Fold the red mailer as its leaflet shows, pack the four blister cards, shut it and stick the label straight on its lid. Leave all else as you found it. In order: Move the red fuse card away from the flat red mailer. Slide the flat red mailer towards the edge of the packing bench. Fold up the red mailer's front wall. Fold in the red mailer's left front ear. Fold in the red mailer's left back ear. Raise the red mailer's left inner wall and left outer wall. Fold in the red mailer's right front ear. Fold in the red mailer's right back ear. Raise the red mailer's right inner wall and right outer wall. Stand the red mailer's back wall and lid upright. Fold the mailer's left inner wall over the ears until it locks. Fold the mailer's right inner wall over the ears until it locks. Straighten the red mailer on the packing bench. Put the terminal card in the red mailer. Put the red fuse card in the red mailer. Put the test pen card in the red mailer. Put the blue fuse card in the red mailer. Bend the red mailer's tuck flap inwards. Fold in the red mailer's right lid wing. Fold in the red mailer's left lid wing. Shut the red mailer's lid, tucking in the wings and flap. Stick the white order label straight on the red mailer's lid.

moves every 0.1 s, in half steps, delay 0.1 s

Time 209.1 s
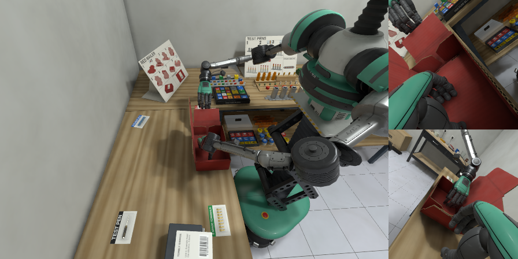C544 R516652450499595470502470405036t515519624i521573625m504568624r488575622l472577609e590604507 L515673387500600502506502400048t514487625i521424626m504424625r487423622l472422610e571592314

R496506427510494499500i500501500m500508502e475504480 Lt499493499
R498496435510496499500 Lt498493499
R501494437510498499500i500499500m500501500
R502496444512498500500m500500499 Lt497494500
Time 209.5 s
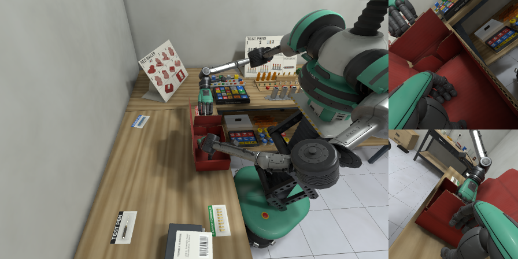C544 R516654434501597478505478403043t515519624i521574625m504579627r488575622l472577609e585605502 L515673386500600502506502400045t515484624i521424626m504424625r487423622l472422610e571592313

R500500451513500501500m500499499
R500510455513500501500m500500499 Lt498492500
R500522458513500501500m500502500
R500534467514500500500i500503500 Lt498491500
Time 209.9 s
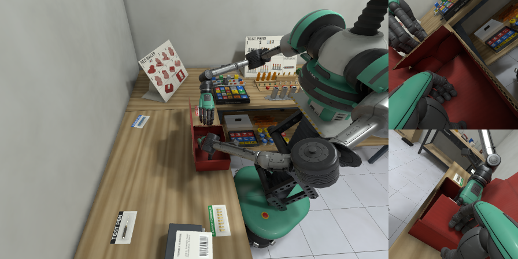C544 R517655424500599487505487401038t515519624i521571625m504574625r488575622l472577609e581606497 L515673387500600502506502400046t515486624i521424625m504424625r487423622l472422610e571592313

R499542478514500500500i500505500 Lt498490499
R499548490513500501500
R497548498512500500500i500504501m500499500 Lt498490499
R497542501507500500500i500500501
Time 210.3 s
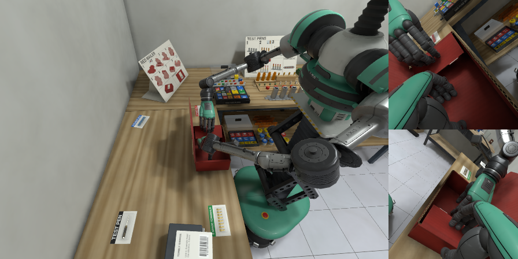C544 R517663420500600498506498400042t515519624i521575625m504576625r488575622l472577609e579608493 L515673386500600502506502400045t515484624i521424625m504424625r487423622l472422610e571592313

R498534503i500499500m500498500 Lt498490499
R497528505m500497500
R497520505i500498499
R496512502 Lt498489499
